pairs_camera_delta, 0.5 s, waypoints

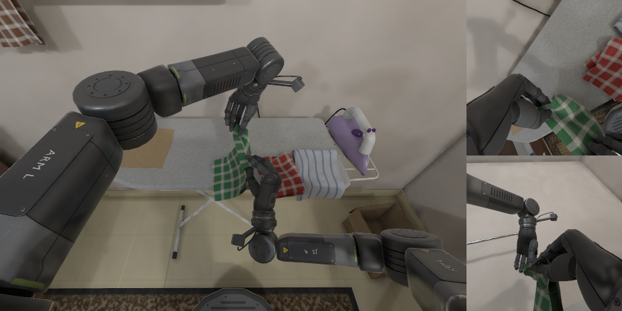R 44 13 564, -44 -75 49, 59 -66 -47, 0, tips 16 39 125, 21 52 126, 3 48 126, -13 47 122, -27 49 109. L 22 -75 623, -26 88 40, 6 43 -90, 0, tips 15 -39 124, 22 -52 126, 4 -54 125, -12 -47 122, -28 -51 109. Base. Head 0 49. Camera 1485, 0 -66 -75

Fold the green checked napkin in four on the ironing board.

R: position x=-1 y=+1 z=+1 thumb thumb_x=+1 thumb_y=+19 thumb_z=-7 index index_x=-1 index_y=-10 index_z=-4 middle middle_x=+1 middle_y=-5 middle_z=-3 ring ring_x=+0 ring_y=+1 ring_z=+0 little little_x=+0 little_y=+1 little_z=+0 | L: position x=-1 y=+1 z=+2 rotation rx=+0.0 ry=+0.2 rz=-0.2 grip=+1 thumb thumb_x=+1 thumb_y=-6 thumb_z=-2 index index_x=-2 index_y=+6 index_z=-2 middle middle_x=+1 middle_y=+2 middle_z=-1 ring ring_x=+0 ring_y=+0 ring_z=+0 little little_x=+0 little_y=-1 little_z=+1 | base forward=+0 left=+0 turn_left=+0.0 | head pan=+0.0 tilt=-0.1
